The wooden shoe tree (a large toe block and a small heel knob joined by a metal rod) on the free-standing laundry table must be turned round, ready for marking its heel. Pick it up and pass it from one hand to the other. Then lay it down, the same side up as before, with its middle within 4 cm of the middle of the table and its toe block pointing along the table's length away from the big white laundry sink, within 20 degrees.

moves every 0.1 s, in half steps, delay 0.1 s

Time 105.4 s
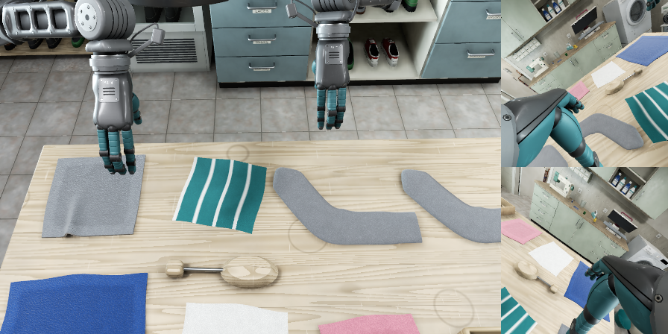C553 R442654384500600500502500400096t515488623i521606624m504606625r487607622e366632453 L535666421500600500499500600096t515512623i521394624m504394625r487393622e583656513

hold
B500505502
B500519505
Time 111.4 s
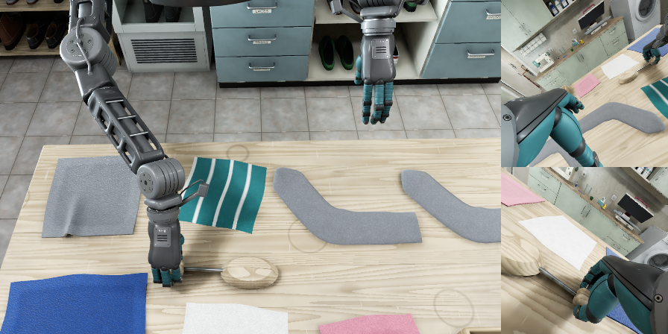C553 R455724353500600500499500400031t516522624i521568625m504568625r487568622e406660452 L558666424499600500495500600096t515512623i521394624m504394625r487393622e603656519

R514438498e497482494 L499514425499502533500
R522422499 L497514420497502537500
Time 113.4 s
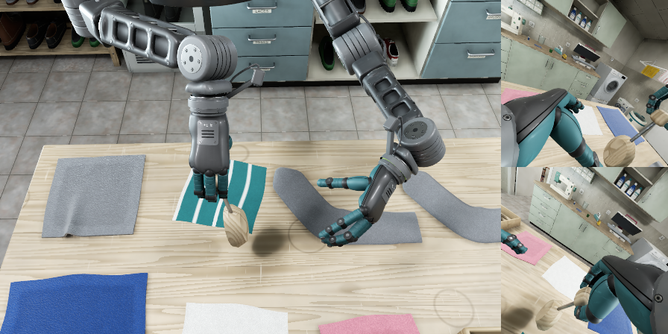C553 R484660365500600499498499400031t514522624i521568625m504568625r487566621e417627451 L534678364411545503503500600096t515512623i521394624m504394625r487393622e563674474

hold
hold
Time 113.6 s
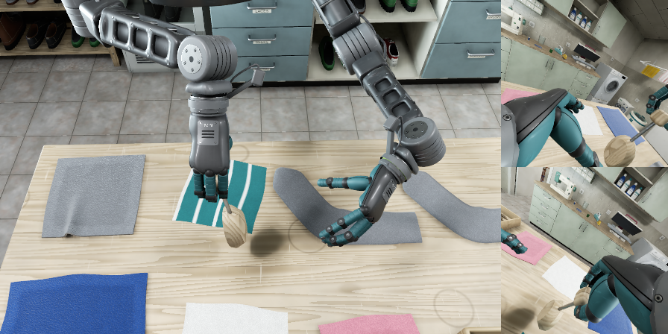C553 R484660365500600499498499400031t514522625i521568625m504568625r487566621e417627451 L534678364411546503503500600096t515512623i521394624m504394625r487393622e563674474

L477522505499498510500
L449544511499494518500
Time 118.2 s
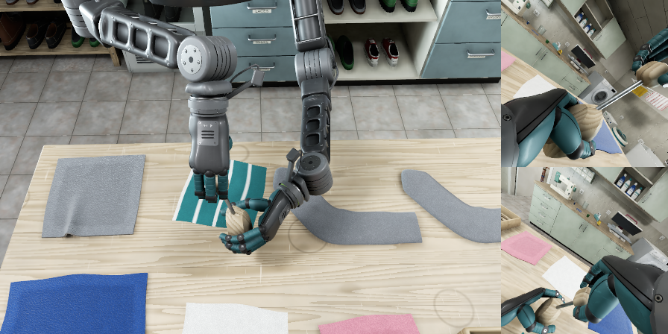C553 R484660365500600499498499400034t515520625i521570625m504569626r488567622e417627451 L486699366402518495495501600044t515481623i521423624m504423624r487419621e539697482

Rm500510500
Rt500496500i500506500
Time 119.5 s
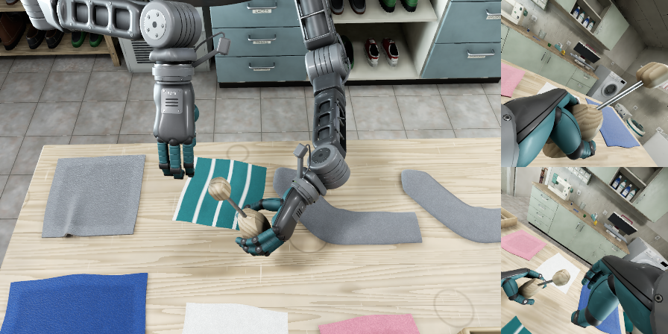C553 R468650375500600499498499400053t515513625i521580625m504581626r488581622e394622451 L495699364408540496496500600044t515481623i521423624m504423624r487419621e548691479

R415516553 L557506488500500460500
R426518545 L557506488503500461500
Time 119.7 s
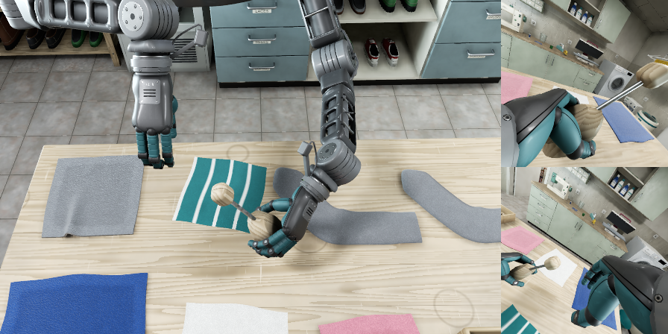C553 R458651381500600498498498400053t515513625i521580625m504581626r488581622e382623452 L502700362415553496496501600044t515481623i521423624m504423624r487419621e551688478

R440518535 L557508488503500461500
R453516527 L553510488501500462500
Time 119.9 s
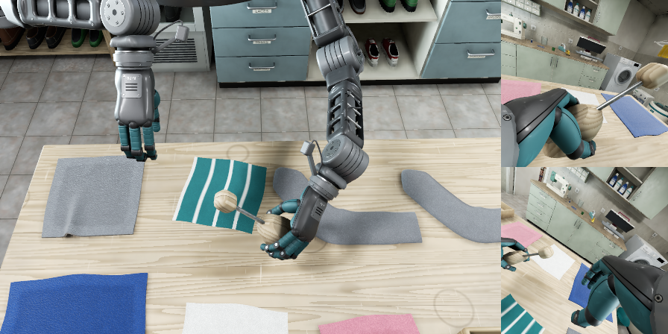C553 R450653386500600498498498400053t515513625i521580625m504581626r488581622e373624455 L508701361423564496496500600044t515481623i521423624m504423624r487419621e554684476

R470510518 L551514489501500462500
R487506508502500500500 L549516489503500461500
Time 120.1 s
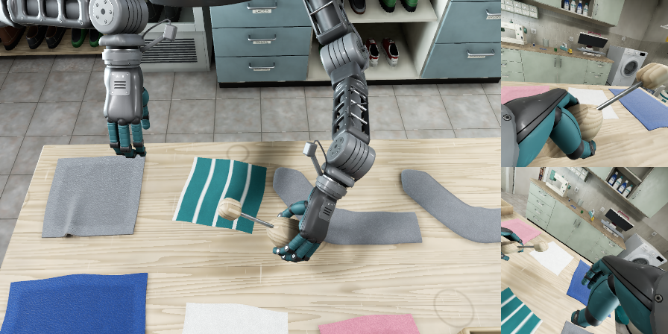C553 R445654388500600499498499400053t515513625i521580625m504581626r488581622e367625457 L514702360433574497496500600044t515481623i521423624m504423624r487419621e556681475

L549516489502500459500
L547518489500502460500
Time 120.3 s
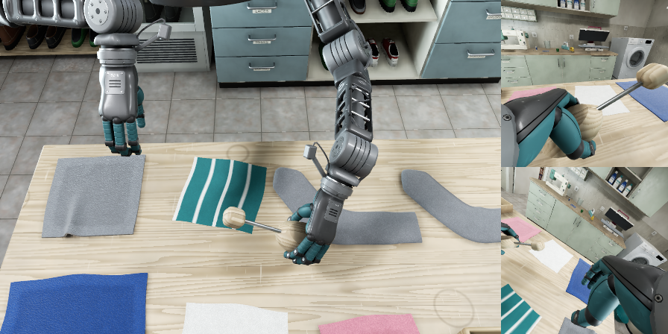C553 R443655390500600499498499400053t515513625i521580625m504581626r488581622e365626458 L519705359444583498496500600044t515481623i521423624m504423624r487419621e557678474

L541522490501502462500
L537524491503500461500
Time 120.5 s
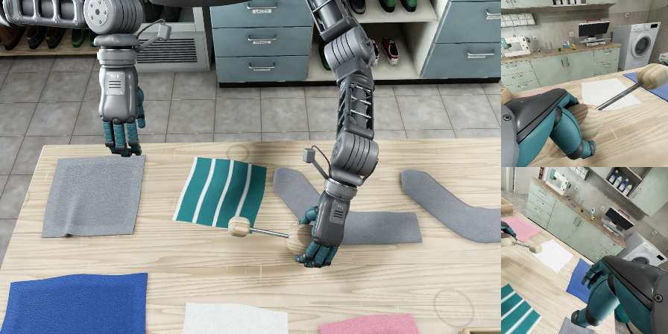C553 R443655390500600499498499400053t515513625i521580625m504581626r488581622e365626458 L525707358457590498496500600044t515481623i521423624m504423624r487419621e558676472

L533526491503500461500
L531528492501500462500
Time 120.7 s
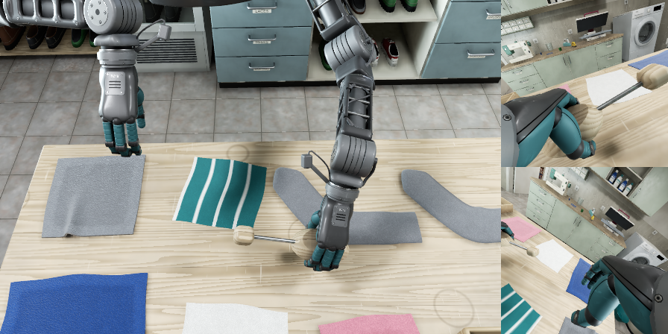C553 R443655390500600499498499400053t515513625i521580625m504581626r488581622e366626458 L529710357470595499496500600044t515481623i521423624m504423624r487419621e557674471

L525532492501500462500
L519530493501500462500
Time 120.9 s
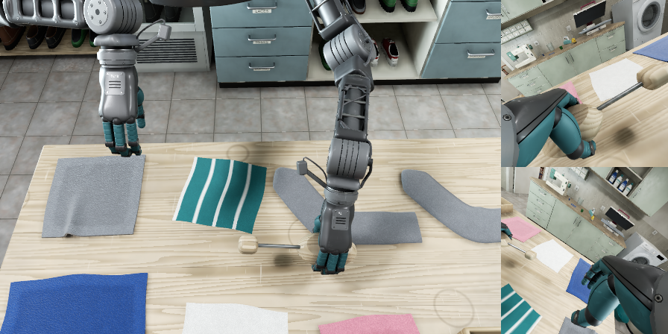C553 R443655389500600499498499400053t515513625i521580625m504581626r488581622e366626458 L533713356483599500496500600044t515481623i521423624m504423624r487420621e557672470

L516534496501502465500
L516540498501502478500
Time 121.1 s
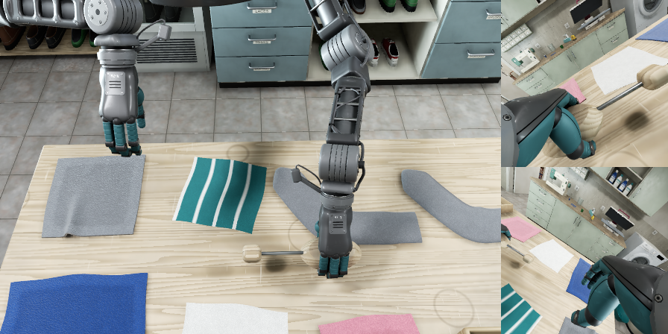C553 R443655390500600499498499400053t515513625i521580625m504581626r488581622e366626458 L536717356497600500496500600044t515481623i521423624m504423624r487420621e555672469

L512542498501500490500
L506534499499500496500
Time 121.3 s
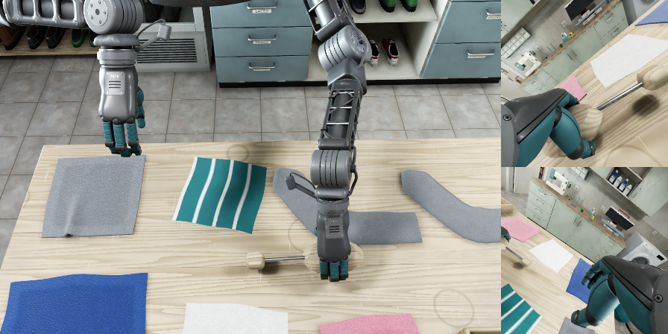C553 R443655390500600499498499400053t515513625i521580625m504581626r488581622e366626458 L538721356506600501497499600044t515481623i521423624m504423624r488420621e553672468

L500522500e500500500
L500510500
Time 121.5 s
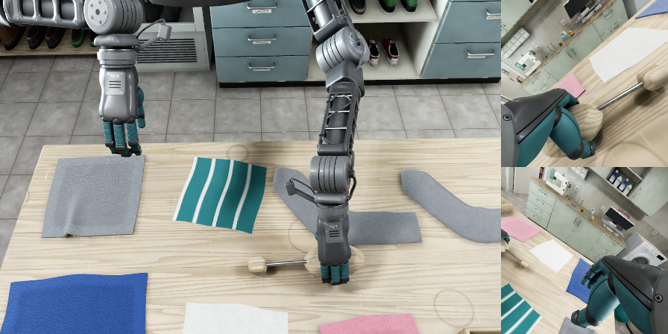C553 R443655390500600499498499400053t515513625i521580625m504581626r488581622e366626458 L539725355508600501497500600044t515481623i521423624m504423624r488420621e552673468

hold
hold
